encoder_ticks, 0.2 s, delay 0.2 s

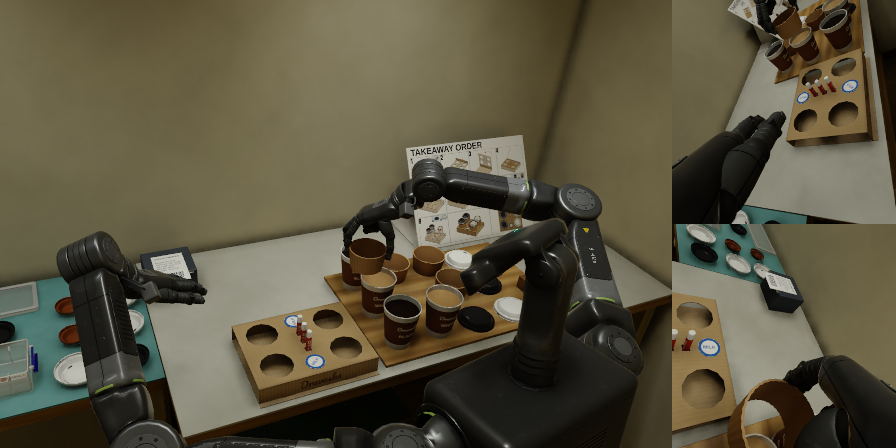R joints 122 37 -99 91 99 -61 18, 557 -97 202, 0 -1 -100, 79 61 -1, 77, tips 15 3 124, 24 95 125, 6 95 125, -10 42 56, -22 41 51. L joints 98 63 -59 71 111 -98 -47, 502 399 220, 0 0 -100, -43 90 0, 30, tips 56 -104 75, 26 -143 96, 4 -153 102, -18 -145 97, -40 -123 85. Torso joints 222. Base. Camera -311 611 933, 70 -49 -51, -54 -84 7
3435,2468,917,3089,3180,1360,2256,77,15,3,124,24,95,125,6,95,125,-10,42,56,-22,41,51,3166,2762,1378,2861,3307,930,1508,30,56,-104,75,26,-143,96,4,-153,102,-18,-145,97,-40,-123,85,222,0,0,2048

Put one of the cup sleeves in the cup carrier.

3412,2289,911,2999,3145,1394,2344,62,15,14,125,23,89,126,6,90,125,-10,41,57,-21,41,51,3164,2762,1378,2862,3307,932,1508,29,55,-104,75,26,-143,96,4,-153,102,-18,-145,97,-40,-123,85,222,0,0,2048
